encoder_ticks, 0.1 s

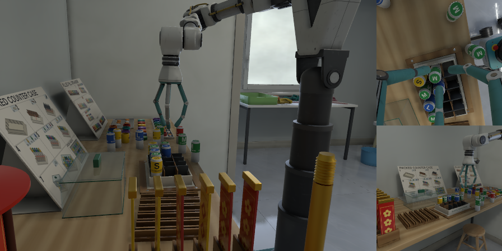R joints 76 53 -106 125 66 -72 -54, 444 -187 146, 1 1 -100, -66 75 0, 37, tips 0 -25 199, 22 12 200, -22 13 200. Torso joints 496. Base. Camera 618 742 349, -25 -95 -21, -97 25 2
2911,2651,838,3467,2794,1224,1430,37,0,-25,199,22,12,200,-22,13,200,496,0,0,2048

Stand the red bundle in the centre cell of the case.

2913,2766,819,3509,2781,1246,1361,37,0,-25,199,22,12,200,-22,13,200,496,0,0,2048
